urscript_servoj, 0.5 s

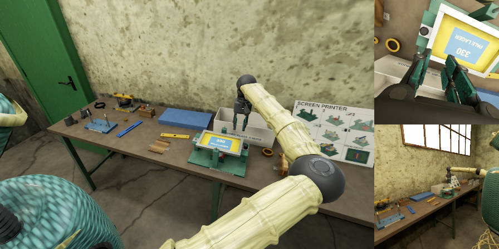R joints 104 38 85 78 100 96 -152, 876 -235 215, 0 0 -100, -21 98 0, 32. Torso joints 588. Base. Camera 95 -393 762, 70 43 -57, 50 -86 -4
servoj([1.8163, 0.6650, 1.4898, 1.3627, 1.7507, 1.6825, -2.6538])
rq_move(183)
set_torso([0.588])
set_base([0.000, 0.000, 0.0000])

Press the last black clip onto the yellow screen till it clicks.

servoj([1.8182, 0.6609, 1.4891, 1.3635, 1.7509, 1.6847, -2.6498])
set_base([0.056, 0.007, 0.2359])
